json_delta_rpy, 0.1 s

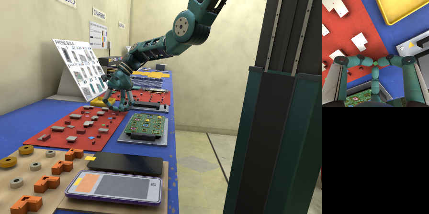R 296 -385 10, 0 0 -100, -99 -11 0, 14, tips 0 -16 137, 13 8 136, -13 8 136. Base. Camera 474 457 262, -38 -89 -25, -93 37 9

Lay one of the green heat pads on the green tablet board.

{"arm": {"grip": 0.06, "thumb": {"thumb_x": 0.0, "thumb_y": 2.5, "thumb_z": 0.0}, "index": {"index_x": -2.2, "index_y": -0.9, "index_z": -0.1}, "middle": {"middle_x": 2.1, "middle_y": -1.0, "middle_z": -0.1}}}
